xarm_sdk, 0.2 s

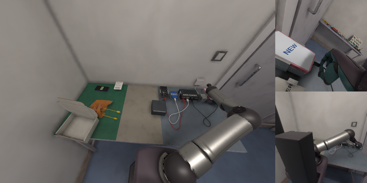R 576 -512 34, 3 -18 -98, -3 -98 18, 0, tips 15 39 107, 19 52 109, 7 45 63, -10 43 55, -23 42 50. Base. Camera 19 159 729, 68 7 -73, 10 -100 0
arm.set_servo_cartesian([576.0, -511.8, 34.5, 169.5, -2.0, -1.4])
arm.set_gripper_position(0)
arm.move_thumb(15.4, 39.1, 106.8)
arm.move_index(18.9, 52.1, 109.0)
arm.move_middle(6.7, 45.2, 62.7)
arm.move_ring(-10.4, 43.2, 55.3)
arm.move_little(-22.6, 41.7, 50.4)
base.move(0.0, 0.0, 0.0)

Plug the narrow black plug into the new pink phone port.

arm.set_servo_cartesian([587.1, -507.5, 36.5, 169.6, -2.4, -1.0])
arm.move_thumb(21.7, 62.8, 88.1)
arm.move_index(25.0, 29.2, 88.1)
arm.move_middle(6.6, 45.2, 62.4)
arm.move_ring(-10.8, 42.7, 55.8)
arm.move_little(-22.2, 41.7, 50.3)
base.move(0.1, 0.0, 0.0)
